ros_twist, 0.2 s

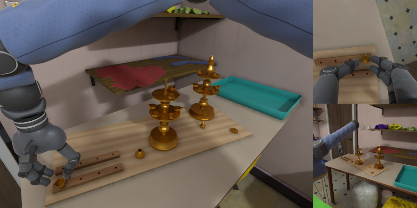R 684 213 74, 0 0 -100, 34 94 0, 28, tips 0 -26 177, 15 25 178, -15 25 178. Camera 282 136 478, 73 -48 -49, -55 -84 2

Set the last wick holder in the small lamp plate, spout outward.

twist: {linear: {x: -0.001, y: -0.001, z: -0.026}, angular: {x: 0.00, y: 0.00, z: -0.02}}
gripper: {position: 0.029}
thumb: {thumb_x: 0.000, thumb_y: 0.000, thumb_z: 0.000}
index: {index_x: 0.000, index_y: 0.000, index_z: 0.000}
middle: {middle_x: 0.000, middle_y: 0.000, middle_z: 0.000}
